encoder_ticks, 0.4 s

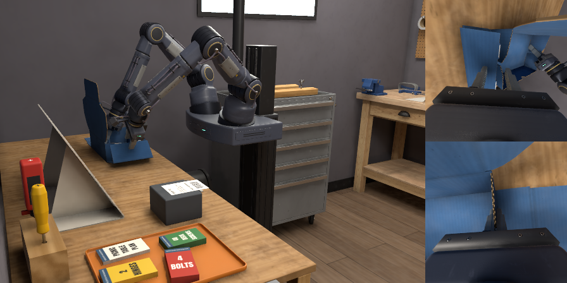R joints -23 57 -28 102 -30 -1 37, 568 -163 18, 46 0 -89, 0 -100 0, 2. L joints 16 50 12 86 14 48 -17, 535 122 87, 1 -64 -77, 1 -77 64, 40. Torso joints 585. Base. Camera 974 1578 494, -47 -84 -26, -88 48 1
1790,2702,1725,3204,1707,2037,2467,2,2228,2620,2182,3023,2209,2591,1853,40,585,0,0,2048

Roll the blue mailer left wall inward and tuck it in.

1793,2719,1723,3200,1708,2024,2468,0,2090,2629,2120,3030,2171,2537,1970,40,584,0,0,2048
